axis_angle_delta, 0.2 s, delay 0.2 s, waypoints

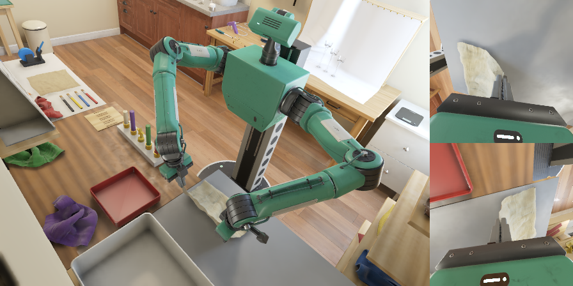R 606 113 932, -19 17 -97, -98 0 19, 2. L 612 361 930, -17 -17 -97, 99 1 -17, 2. Base. Camera 1036 570 1727, -58 -46 -67, -71 69 14

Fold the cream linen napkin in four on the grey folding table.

right position: 5.5 0.1 -3.1; rotation: -0.05 -1.00 -0.03 4.5; gripper: 0.0
left position: 5.4 0.0 -3.1; rotation: -0.04 -1.00 0.01 4.4; gripper: 0.0
base: 0.0 0.0 0.0
